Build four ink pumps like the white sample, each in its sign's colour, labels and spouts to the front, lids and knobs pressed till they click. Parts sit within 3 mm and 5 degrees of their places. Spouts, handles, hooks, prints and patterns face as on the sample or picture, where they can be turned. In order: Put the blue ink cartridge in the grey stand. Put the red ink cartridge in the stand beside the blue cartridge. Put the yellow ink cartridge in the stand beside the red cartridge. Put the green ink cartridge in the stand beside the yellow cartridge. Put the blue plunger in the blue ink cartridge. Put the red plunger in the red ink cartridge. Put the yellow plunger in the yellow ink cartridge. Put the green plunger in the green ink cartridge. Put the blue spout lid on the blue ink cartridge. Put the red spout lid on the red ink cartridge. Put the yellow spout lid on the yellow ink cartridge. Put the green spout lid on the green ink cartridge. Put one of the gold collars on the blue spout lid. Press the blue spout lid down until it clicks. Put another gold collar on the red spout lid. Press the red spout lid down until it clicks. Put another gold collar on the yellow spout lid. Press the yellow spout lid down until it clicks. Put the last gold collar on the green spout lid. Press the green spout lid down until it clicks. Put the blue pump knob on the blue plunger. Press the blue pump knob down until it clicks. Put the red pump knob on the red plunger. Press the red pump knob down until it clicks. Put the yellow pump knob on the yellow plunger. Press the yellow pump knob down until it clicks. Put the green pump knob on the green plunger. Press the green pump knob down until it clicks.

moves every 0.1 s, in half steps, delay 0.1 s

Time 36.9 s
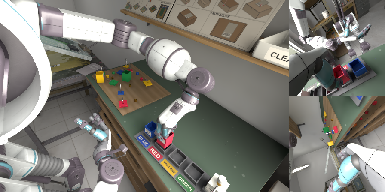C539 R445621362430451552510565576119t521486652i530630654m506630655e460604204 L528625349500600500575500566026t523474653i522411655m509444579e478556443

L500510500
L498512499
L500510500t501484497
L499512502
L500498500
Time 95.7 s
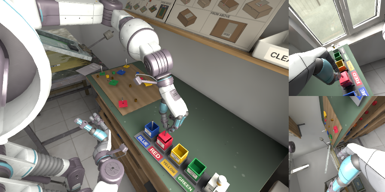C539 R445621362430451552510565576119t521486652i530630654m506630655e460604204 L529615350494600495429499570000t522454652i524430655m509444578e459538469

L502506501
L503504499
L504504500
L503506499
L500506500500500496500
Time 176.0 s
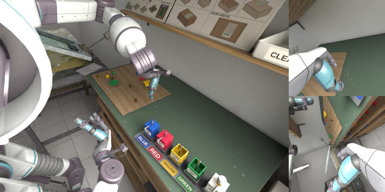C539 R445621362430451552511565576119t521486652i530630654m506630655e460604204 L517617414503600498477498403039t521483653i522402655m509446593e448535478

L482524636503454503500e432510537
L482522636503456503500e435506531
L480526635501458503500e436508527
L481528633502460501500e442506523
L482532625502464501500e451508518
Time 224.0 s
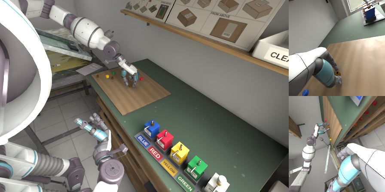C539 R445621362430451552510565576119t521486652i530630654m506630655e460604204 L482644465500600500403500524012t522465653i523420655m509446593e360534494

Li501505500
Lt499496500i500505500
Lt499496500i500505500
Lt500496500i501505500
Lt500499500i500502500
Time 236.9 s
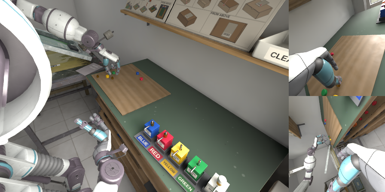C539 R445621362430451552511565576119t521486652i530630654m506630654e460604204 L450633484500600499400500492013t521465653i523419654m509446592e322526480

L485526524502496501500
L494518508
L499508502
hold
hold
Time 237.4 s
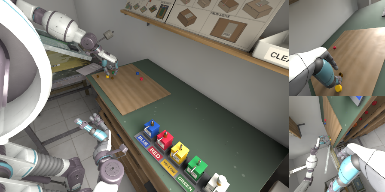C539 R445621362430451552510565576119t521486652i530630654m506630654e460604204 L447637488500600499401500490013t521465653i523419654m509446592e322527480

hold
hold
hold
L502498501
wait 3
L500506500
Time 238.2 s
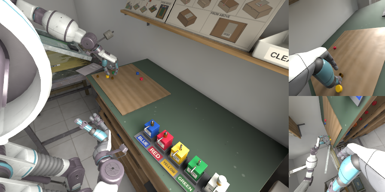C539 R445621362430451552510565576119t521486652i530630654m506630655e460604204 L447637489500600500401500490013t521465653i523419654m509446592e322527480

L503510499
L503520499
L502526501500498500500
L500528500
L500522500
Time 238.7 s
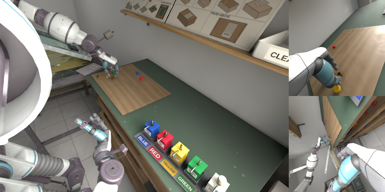C539 R445621362430451552510565576119t521486652i530630654m506630654e460604204 L448642489500600499401500489013t521465653i523419654m509446592e325528482

L500514500
L500510500
hold
hold
hold
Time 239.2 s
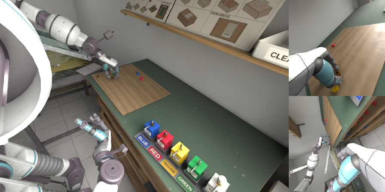C539 R445621362430451552510565576119t521486652i530630654m506630655e460604204 L448644488500600500401500489013t521465653i523419654m509446592e326529482

hold
Lt500496500i500503500
hold
Li500504500
Lt500497500i501504500
Lt500497500
Lt500497500i501504500
Lt500496500i500504500
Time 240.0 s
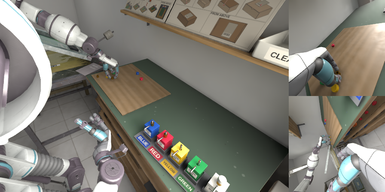C539 R445621362430451552510565576119t521486652i530630654m506630655e460604204 L448644488500600500401500489005t522460653i524424655m509446592e326528482

hold
Lt500499500i500501500
Lt501495498i501504498m500500498
Lt501492497i501508497m500501496
L500498500
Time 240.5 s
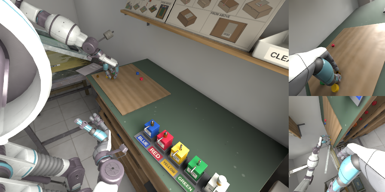C539 R445621362430451552510565576119t521486652i530630654m506630655e460604204 L448644488500600500401500489001t522458653i524427654m509446591e326528482

L500488500t500492498m500500496
L501478498m500500496
L508466486500502500500m500500496
L520460467500506500500t501493498m500500496
L538458440500508500500
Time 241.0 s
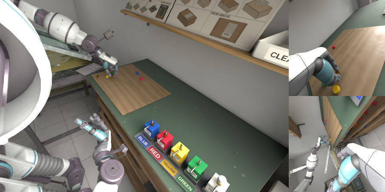C539 R445621362430451552510565576119t521486652i530630654m506630654e460604204 L449638486500600500400500490001t521457653i524427654m509446585e324527481

L550460417500510500500m500500496
L563464398500514500500
L568466390500516500500t502493498m500500497e559508529
L570470386498518499500m500499498e575506534
L570470386498518499500e581508534
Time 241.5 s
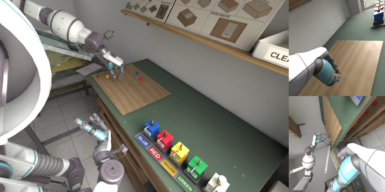C539 R445621362430451552510565576119t521486652i530630654m506630655e460604204 L463630464500600500400500500001t521457653i524427654m509446580e332529485

L569476384498518499500
L571476384500520500500
L571476384500520500500
L571474384498522499500e620516525
L570474386498522499500e626512521
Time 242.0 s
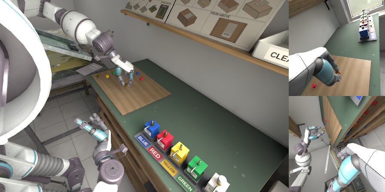C539 R445621362430451552510565576119t521486652i530630654m506630654e460604204 L482623432500600499402500519001t522457653i524427654m509445579e362534494

L570474386499522497500e633510513
L569476384499522497500e637512506
L569474384499522497500e643510495
L569474384498522499500
L570474386500522500500
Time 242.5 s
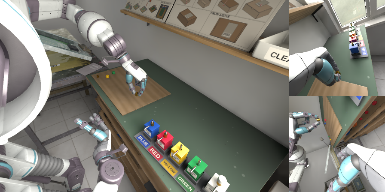C539 R445621362430451552510565576119t521486652i530630654m506630654e460604204 L497617406501600499406501535001t522457653i524427654m509445579e390536496

L570474386500522500500e647502471
L570474386499522497500e645496461
L571474384499520497500e641494453
L570474386499520497500e636496445
L569474384499520497500e631494438
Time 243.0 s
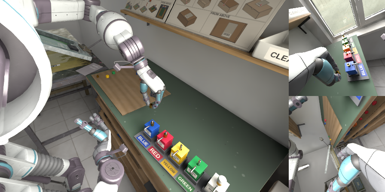C539 R445621362430451552510565576119t521486652i530630654m506630655e460604204 L515611377501600499415501552001t522457653i524427654m509445579e427536488

L568476385499518497500e625494431
L571480384498516499500e619494424
L570488386498516499500e613498418
L565496393499516497500
L555508406499512497500
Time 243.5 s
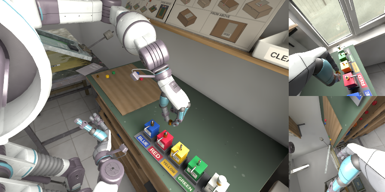C539 R445622362430451552510564576119t521486652i530630654m506630654e460604204 L534606346501600498425502566001t522457653i524427654m509445579e463534466

L543522429499508497500
L530532454499506497500
L516534478e519518475
L505526493e507510490
L500514500500500500500e501506498
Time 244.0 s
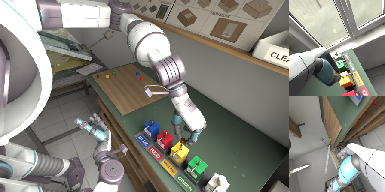C539 R445621362430451552510565576119t521486652i530630654m506630654e460604204 L541612335502600498428502569001t522457653i524427654m509445579e472539456

hold
hold
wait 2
L499504502
L501508503498500499500
L501512503496500498500
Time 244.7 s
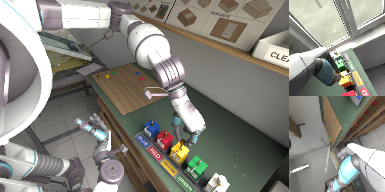C539 R445621362430451552510565576119t521486652i530630654m506630654e460604204 L541614335501600498428502569001t522457653i524427654m509445579e472540456

L501512503
L499512502
L500512500
L500512500
L500512500
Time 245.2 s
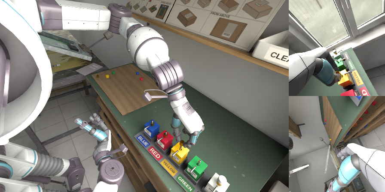C539 R445621362430451552510565576119t521486652i530630654m506630655e460604204 L541617335502600497428504569001t522457653i524427654m509445579e471543457

L500512500
L500512500
L500512500
L500512500
L500514500
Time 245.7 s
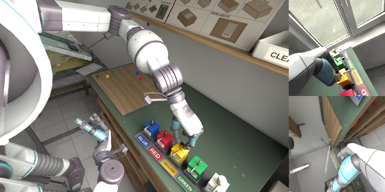C539 R445621362430451552510565576119t521486652i530630654m506630655e460604204 L541619335502600497428504569001t522457653i524427654m509445579e471545456

L500514500
L500514500
L500512500
L500512500
L500510500
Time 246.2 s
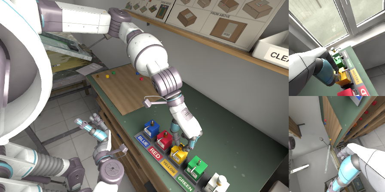C539 R445621362430451552510565576119t521486652i530630654m506630654e460604204 L541623335502600497428504569001t522457653i524427654m509445579e471547456

L499508502
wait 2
L500500500
L500504500
L500508500
L500512500
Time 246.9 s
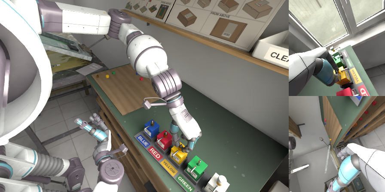C539 R445621362430451552510565576119t521486652i530630654m506630655e460604204 L541624335502600497428504569001t522457652i524427654m509445579e470548456

L500516500e499504497
L500520500e499506497
L500524500
L500528500
L500532500
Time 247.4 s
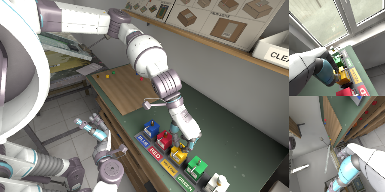C539 R444621362430451552511565576119t521486652i530630654m506630655e460604204 L541625335502600497428504569001t521457652i524427654m509445579e471548455

L500536500
L500542500
L504502500
R504500500 L503502499
L503504499
hold
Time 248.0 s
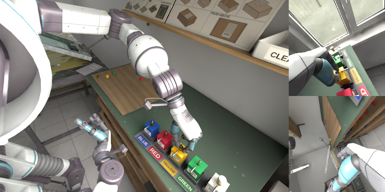C539 R445622362430451552510565576119t521486652i530630654m506630654e460604204 L542624335501600497428503569001t521458652i524427654m509445579e471548455

hold
hold
L498504499
L498502499
L498500499
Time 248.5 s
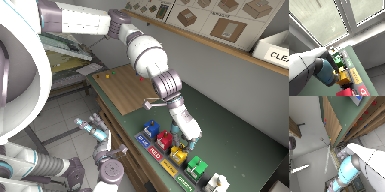C539 R445621362430451552510565576119t521486652i530630654m506630655e460604204 L541624335502600497428504569001t521457652i524427654m509445579e471548455

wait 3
Lt501495499i501506499m500499499
Lt500498500i500502500m500500499
Lt500501500i500499500m500501500
Lm500501501
Li500499499m500500501
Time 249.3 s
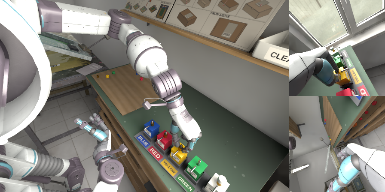C539 R445621362430451552510565576119t521486652i530630654m506630654e460604204 L541624335502600497428504569003t521459653i524426655m509445579e470548456

Lt500501500i500499500
Lt500503500i499497500
Lt500505500i499496500
hold
Lt500504500i500499500
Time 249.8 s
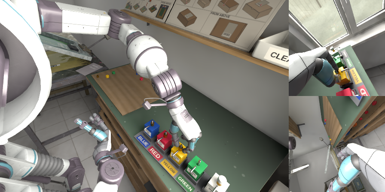C539 R445621362430451552510565576119t521486652i530630654m506630655e460604204 L541624335502600497428504569008t521461652i523422654m509445580e470548455

L499498502
L499490502m500500502
L500476500i500499500m500501506
L500458500i500498500m500501505e505468504
L497448503t500500501m500503506e502460510
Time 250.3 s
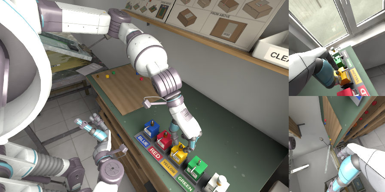C539 R445621362430451552510565576119t521486652i530630654m506630654e460604204 L541622335502600497428504569011t521464652i523421654m509445582e470547456

L487450516m499500507e489464521
L472466536499498502500e469476537
L453478565499496502500m500498505e443482558
L435490587499494502500e421486575
L420498601500492500500e401492584
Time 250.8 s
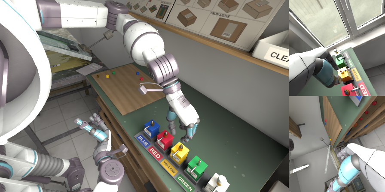C539 R445621362430451552510564576119t521486652i530630654m506630655e460604204 L536612342502600497427504568011t521464653i524419655m508446591e465540463

L415502608500492500500e388492585
R500500500 L415506609501492503500e377492580
L416510610501490503500e369490573
L416512610501490503500e363488566
L415514609501490503500e358488559
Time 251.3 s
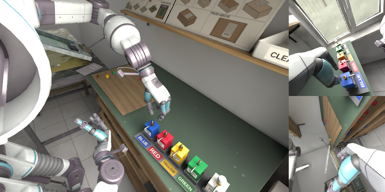C539 R445621362430451552511565576119t521486652i530630654m506630655e460604204 L516612368503600497422504563012t521464653i523419655m509446593e436538484

L414512611501490503500e353484551
L414512611501488503500e346480541
L415512609501488503500e341478533
L416510610501488503500e342474520
L416512610501488503500e340474508
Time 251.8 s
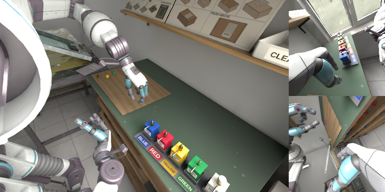C539 R445622362430451552511565576119t521486652i530630654m506630654e460604204 L492616398502600497416503554012t521464653i523419655m509446593e390533496

L416512610501488503500e340474498
L416512610501488503500e341478487
L416514610501488503500e347480477
L416510610501488503500e349482467
L416510610501488503500e357486457
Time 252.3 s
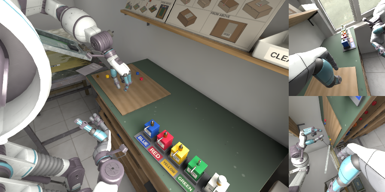C539 R445622362430451552511565576119t521486652i530630654m506630655e460604204 L473619423502600498411502546012t521464653i523419655m509446593e357529494

L416512610501488503500e364488451
L416512610502488501500
L416512610502490501500
L415512609501490503500
L416512612501490503500
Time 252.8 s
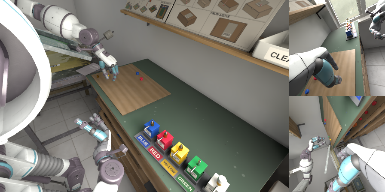C539 R445622362430451552511565576119t521486652i530630654m506630655e460604204 L450622453501600498407502536012t521464653i523419655m509446593e319526478

L416516612501490503500e424496448
L416520610502490501500e437500454
L420524607502490501500e450502459
L426528599502492501500e463504469
L433542587501494503500
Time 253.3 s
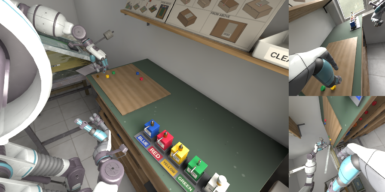C539 R445621362430451552511564576119t521486652i530630654m506630655e460604204 L431625478502600499404502529012t521464653i523419655m509446593e306525468

L450544566501496503500
L468546545502496501500
L482540521
L492528509502498501500
L499514502
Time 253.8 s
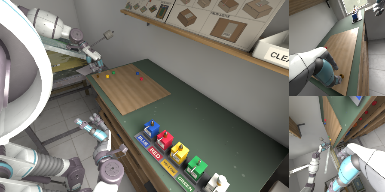C539 R445622362430451552511565576119t521486652i530630654m506630654e460604204 L419636493501600499403501525012t521464653i523419655m509446593e304526467

hold
hold
hold
L501508498
L503516497
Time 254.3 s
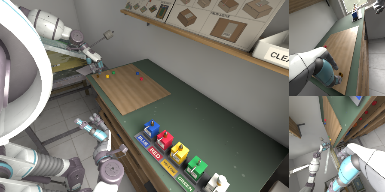C539 R445622362430451552510565576119t521486652i530630654m506630655e460605204 L419637493501600499403501524012t521464653i523419655m509446593e305526468

L505524498
L504528500
L503526499
L501516498502500501500
L500506500
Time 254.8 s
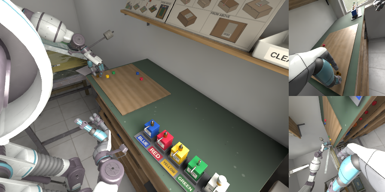C539 R445622362430451552510565576119t521486652i530630654m506630655e460605204 L420643493501600499403501524012t521464653i523419655m509446593e308526470

hold
hold
Lt501496500i500502500
Lt501495500i500503500
Lt500495500i500503500
Lt500495500i500504500
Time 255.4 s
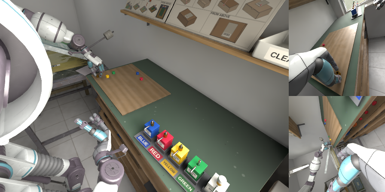C539 R445622362430451552510565576119t521486652i530630654m506630655e460605204 L420644493500600500403500524006t522460653i524422655m509446593e309526471

Lt500496500i500504500
Lt500496500i500504500
Lt500499500i500501500
Lt500495498i500504498m500500499
Lt501492497i501507497m500501496
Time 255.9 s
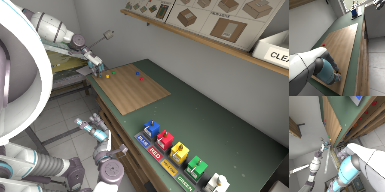C539 R445622362430451552510565576119t521486652i530630654m506630655e460605204 L420644493500600500403500524003t521458654i524424655m509446593e309526471

Lt501491497i501508498
L500494500m500500496
L500482500m500500496
L506470492m500500496
L517462475500502500500m500500496
